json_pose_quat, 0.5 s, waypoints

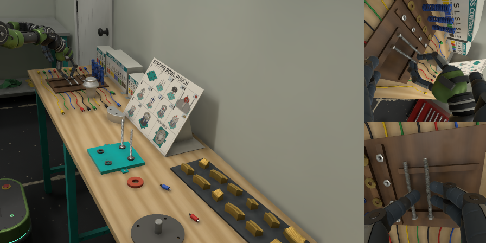R 524 87 64, 14 1 -99, -99 -7 -14, 13, tips 0 -16 145, 12 15 147, -12 14 147. L 493 196 166, 49 -62 -61, 43 -43 79, 126, tips 0 75 145, 12 -74 147, -12 -74 147. Base. Camera 108 -1867 783, 45 77 -44, 88 -47 9
{"right": {"position": [0.524, 0.087, 0.064], "rotation": [0.050, -0.729, 0.681, -0.047], "gripper": 0.013, "thumb": [0.000, -0.016, 0.145], "index": [0.012, 0.015, 0.147], "middle": [-0.012, 0.014, 0.147]}, "left": {"position": [0.493, 0.196, 0.166], "rotation": [0.422, 0.836, 0.325, 0.132], "gripper": 0.126, "thumb": [0.000, 0.075, 0.145], "index": [0.012, -0.074, 0.147], "middle": [-0.012, -0.074, 0.147]}, "base": [0.000, 0.000, 0.000]}

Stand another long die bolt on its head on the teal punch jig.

{"right": {"position": [0.523, 0.093, 0.030], "gripper": 0.014, "thumb": [0.000, -0.016, 0.146], "middle": [-0.012, 0.015, 0.147]}}
